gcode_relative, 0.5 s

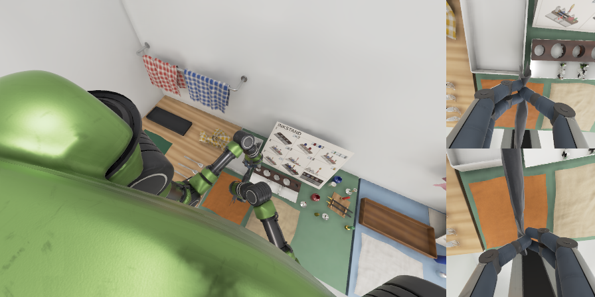R 241 45 172, -1 0 -100, 0 -100 0, 0, tips 0 8 139, 12 16 145, -12 17 145. L 423 53 172, 0 -1 -100, 0 -100 1, 0, tips 0 7 141, 12 -3 144, -12 -1 143. Base. Head 30 63. Camera 89 37 959, 40 23 -89, 50 -87 0

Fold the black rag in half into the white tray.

M100 (base) 9.9 42.8 2.2
